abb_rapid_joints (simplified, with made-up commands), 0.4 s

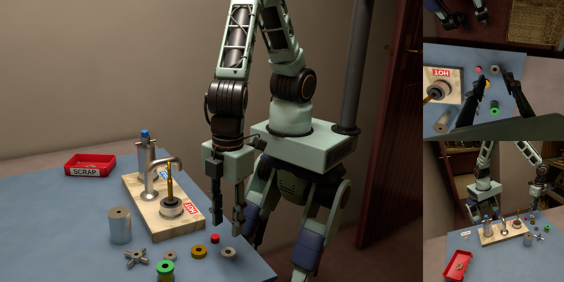R joints -1 30 22 106 -14 47 29, 479 142 103, -1 0 -100, -1 100 0, 46. Torso joints 364. Base. Camera 992 601 581, -66 -65 -39, -70 71 0
MoveAbsJ [-0.5,30.0,21.5,106.1,-14.4,47.3,28.6], v10, fine, tool0;
g_MoveTo 45.6;
Set_torso [364.1];
Set_base [0.0,0.0,0.0];

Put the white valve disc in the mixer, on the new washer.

MoveAbsJ [-2.0,33.5,20.4,107.0,-16.1,43.0,29.2], v100, fine, tool0;
